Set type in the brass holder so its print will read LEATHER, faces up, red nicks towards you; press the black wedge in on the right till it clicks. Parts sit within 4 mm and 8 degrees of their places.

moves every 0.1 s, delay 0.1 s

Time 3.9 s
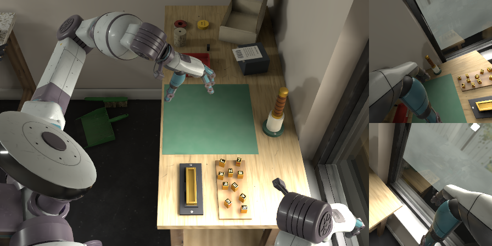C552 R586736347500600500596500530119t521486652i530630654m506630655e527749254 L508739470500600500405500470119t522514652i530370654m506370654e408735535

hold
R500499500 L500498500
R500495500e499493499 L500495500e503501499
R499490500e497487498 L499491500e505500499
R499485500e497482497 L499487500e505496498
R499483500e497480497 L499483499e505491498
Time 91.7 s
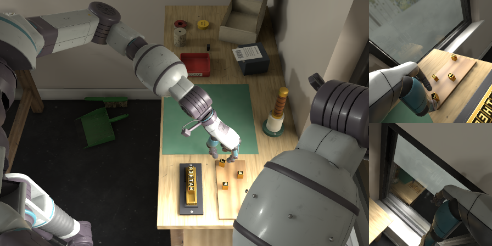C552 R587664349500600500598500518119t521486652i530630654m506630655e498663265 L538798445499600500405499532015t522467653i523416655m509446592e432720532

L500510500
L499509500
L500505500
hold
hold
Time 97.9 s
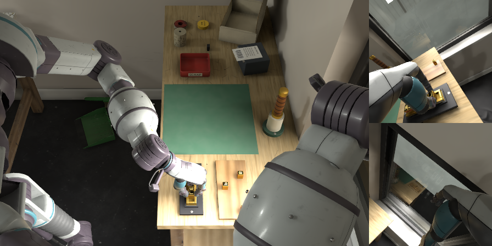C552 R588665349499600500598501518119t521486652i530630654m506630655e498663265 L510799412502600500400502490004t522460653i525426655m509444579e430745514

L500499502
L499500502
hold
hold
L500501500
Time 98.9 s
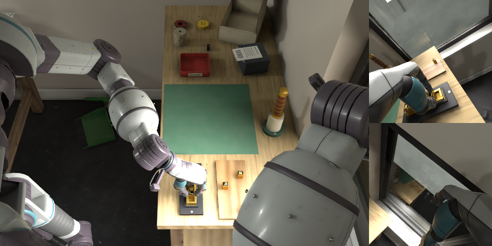C552 R587664349500600500598500518119t521486652i530630654m506630655e498663265 L510799412502600500400502490007t522462653i525424655m509444579e430745514

Lt500501500i500499500
Lt501503500i500497500
Lt500506500i499492500m500501504
Lm500500507
Lt499502500i499497499m500500507
Lm500500507
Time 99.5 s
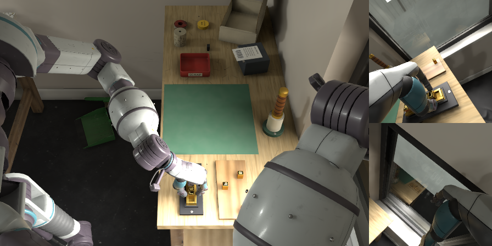C552 R588664349500600500598500518119t521486652i530630654m506630655e498663265 L510799412502600500400502490016t522468653i524417655m509445584e429745514

Li499500500m500501506
L500499500m500501505
L500495500
L500490501
L500484503
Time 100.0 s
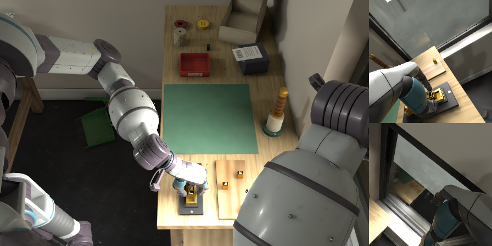C552 R588664349500600500598500518119t521486652i530630654m506630655e498663265 L510798412502600500400502490016t522467653i523416655m509446592e430744515

L500479507500499501500
L502474520500495501500e501487513
L504471534500490500500e496483519
L506478549500486500500e488481524
L507487558500485501500e480480526
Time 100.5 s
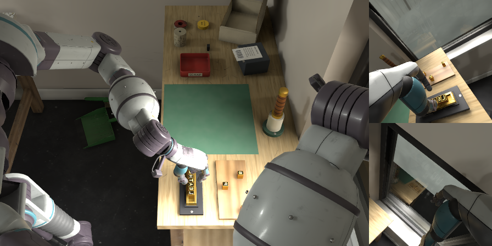C552 R588664349500600500598500518119t521486652i530630654m506630655e498663265 L511785423502600499402502480016t522467653i523417655m509446592e428737523

L507495563500485501500e476480526
L507498564501484500500e476481525
L506501564501484500500e477481522
L508500563501484500500e478481520
L508498563500485500500e480481518
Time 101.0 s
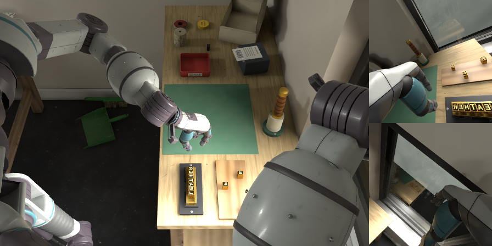C552 R587664349500600500598500518119t521486652i530630654m506630655e498663265 L515783457501600500412501453016t522467653i523417655m509446592e415727536

L507500563500485501500e481482516
L506501563501484501500e483483515
L509498564501484499500e485483513
L507501564501485500500e486485511
L507501564501485500500e489486509
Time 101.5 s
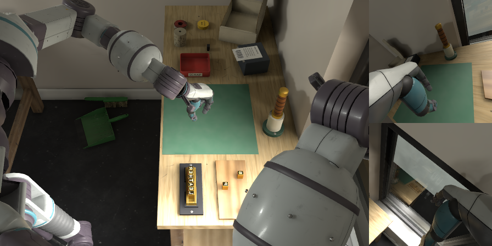C552 R587664349500600500598500518119t521486652i530630654m506630655e498663265 L519783491501600500429500430016t522467653i523417655m509446592e406718543

L508498563500484500500e491487507
L507500563500484500500e494489506
L507501563501484500500
L507500564501484500500
L508499564501485500500
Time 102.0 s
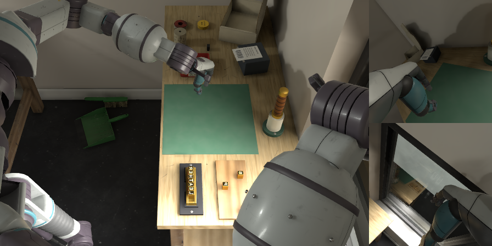C552 R587664349500600500598500518119t521486652i530630654m506630655e498663265 L522783525500600500452500412016t522467653i523417655m509446592e403712546

L508500563501485500500
L507500563501485500500e507496500
L507500563501484500500e510497499
L508499564501484499500e513499497
L508502563501485500500e517503495
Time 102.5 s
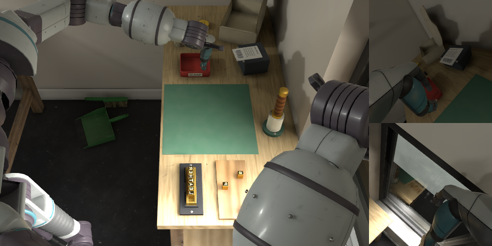C552 R587664349500600500598500518119t521486652i530630654m506630655e498663265 L526783560500600499479499402016t522467653i523417655m509446592e407711546

L508501564501485500500e521503493
L508506561501485500500e526505491
L507511555501486499500
L506519544501488499500
L505522531502490500500
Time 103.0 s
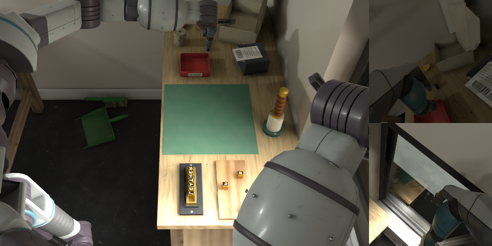C552 R588664349500600500598500518119t521486652i530630654m506630655e498663265 L530787591500600498506498400016t522467653i523417655m509446592e421714541

L503522519502492500500
L502519509
L501514503
L501508500
hold
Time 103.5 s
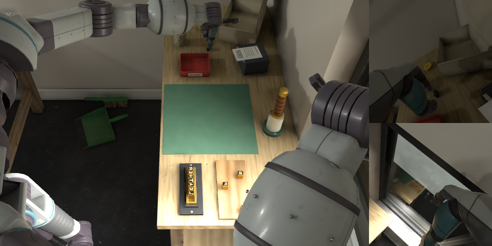C552 R588664349500600500598500518119t521486652i530630654m506630655e498663265 L531796599500600499515499401016t522467653i523417655m509446592e427717536

hold
hold
L501503508500504500500
L501507516500507500500
L501509513
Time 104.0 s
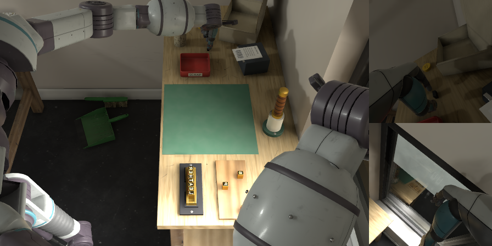C552 R588664349500600500598500518119t521486652i530630654m506630655e498663265 L531798602500600499510500400016t522467653i523417655m509446592e428717536

L501510504
L501510500
L500511499
L500510499
L500509500
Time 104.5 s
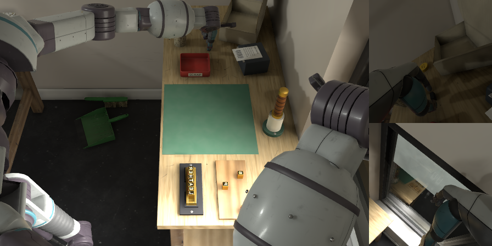C552 R588664349500600500598500518119t521486652i530630654m506630655e498663265 L531803603500600499509499400016t522467653i523417655m509446592e429719534

hold
hold
L500500500
Lt499497500i500504500
Lt500494500i501507500
Lt500491500i501510500
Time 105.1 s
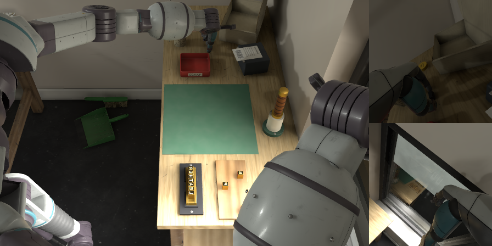C552 R587664349500600500598500518119t521486652i530630654m506630655e498663265 L531805603500600500509500400013t521466653i523419655m509446592e430720533

Lt500490500i501506500
Lt499501500i500501500
Lt501494498i502509497m500500499
Lt502486495i503518494m500500496
Lt503478492i504523491
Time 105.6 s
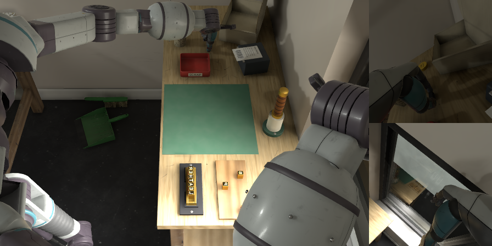C552 R587664349500600500598500518119t521486652i530630654m506630655e498663265 L531805603500600500509500400005t521461653i524425655m509446592e430720533

Lm500500496
Lt502478493i503523492m500500496
Lm500500496
Li504523492m500500496
hold
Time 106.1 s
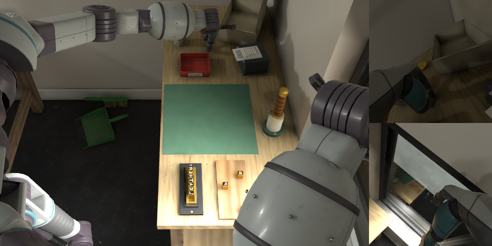C552 R587664349500600500598500518119t521486652i530630654m506630655e498663265 L531805603500600500509500400004t521460653i524426655m509446585e430720533

Lt503478493m500500496
L500498500
L500495500
L500491500m500499498
L500487500e495492506
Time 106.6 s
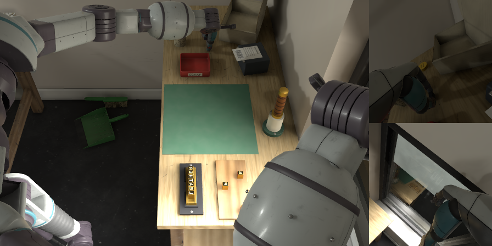C552 R588664349500600500598500518119t521486652i530630654m506630655e498663265 L532803603500600500509500400004t521460653i524426655m509445580e429719534

L500483500e494490507
L500478500
L499481500
L499490500
hold
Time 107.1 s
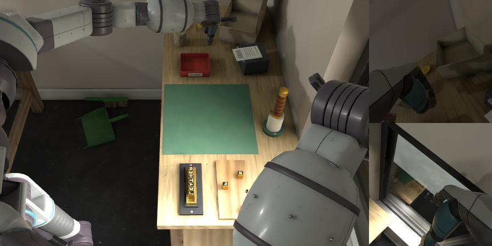C552 R587664349500600500598500518119t521486652i530630654m506630655e498663265 L531794603500600500509500400004t521460653i524426655m509444579e426715537

L501501500
hold
L500493496500502500500
L499483489501505500500
L497476476501508500500
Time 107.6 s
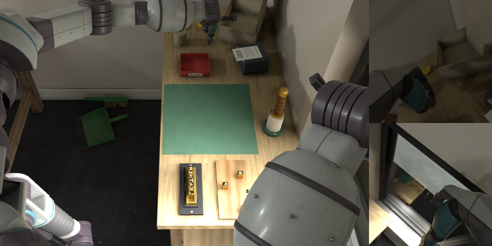C552 R588664349500600500598500518119t521486652i530630654m506630655e498663265 L532792602500600500507500400004t521460653i524426655m509444579e424714539

L494476460501511500500
L493483446500513500500
L492491437500514500500e470492512
L492497433500514500500e475493509
L492500432500514500500e480496506
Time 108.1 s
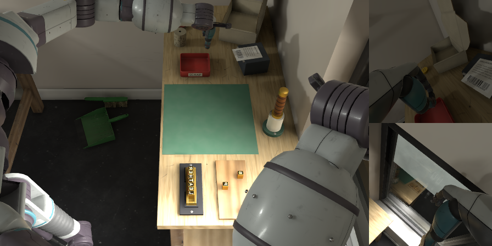C552 R587664349500600500598500518119t521486652i530630654m506630655e498663265 L529783577501600503485503401004t521460653i524426655m509444579e408710546

L493501432500515501500e485499504
L493501433500515501500e489500503
L492501432499514500500e492501501
L492500433500514500500e494503499
L492500433500515500500t504478493e498505498
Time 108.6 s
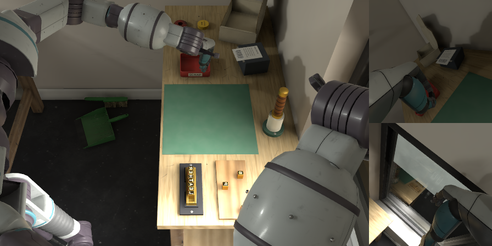C552 R588664349500600500598500518119t521486652i530630654m506630655e498662265 L525783541503600505460506409004t521460653i524426655m509444579e402711547

L492503432500515500500e501508497
L493502433500514500500e504510496
L494499434500514500500e506511494
L493500433500515499500e508514492
L492501433500515499500e510516490
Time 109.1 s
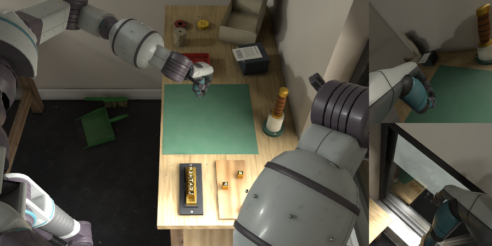C552 R588664349500600500598500518119t521486652i530630654m506630655e498663265 L521783506505600506437508423004t522460653i524426655m509444579e404716544

L492501433500514500500e513518488
L493499434500514499500e515518487
L493501433500515499500e517520485
L492502434500514500500e519521483
L494499435500514499500e521521481
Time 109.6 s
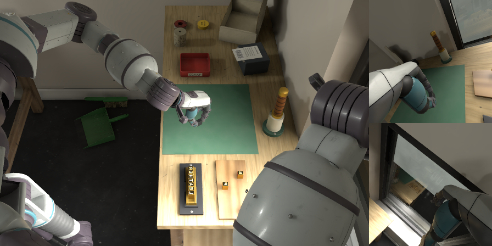C552 R588665349499600500598501518119t521486652i530630654m506630655e498663265 L516784470508600505419510443004t522460653i524426655m509444579e413727536

L493499434500515499500e521521478
L491502434500515499500e522523476
L493499434500514499500e524521474
L493501434500514499500e525521472
L493500434499514499500e525520470
